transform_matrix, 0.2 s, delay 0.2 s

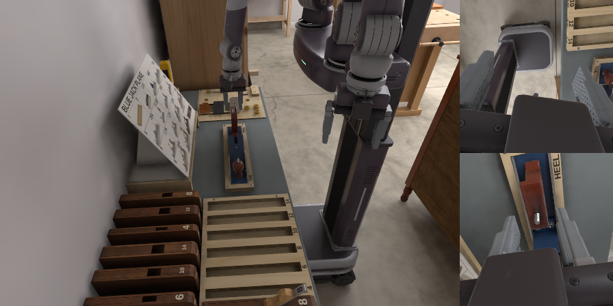R 375 -49 144, 0 0 -100, -100 0 0, 44. L 131 445 322, 0 -1 -100, 96 -28 0, 94. Base. Camera 400 971 716, 0 -79 -62, -100 4 -5
right matrix: -0.002 -1.000 0.003 0.375 -1.000 0.002 -0.003 -0.049 0.003 -0.003 -1.000 0.144; gripper: 0.044
left matrix: 0.277 0.961 0.002 0.131 0.961 -0.277 -0.012 0.445 -0.011 0.005 -1.000 0.322; gripper: 0.094
base: 0.000 0.000 0.000

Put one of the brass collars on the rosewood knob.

right matrix: 0.012 -1.000 -0.003 0.386 -1.000 -0.012 -0.004 -0.083 0.004 0.003 -1.000 0.178
left matrix: 0.277 0.961 0.001 0.131 0.961 -0.277 -0.012 0.444 -0.011 0.004 -1.000 0.322
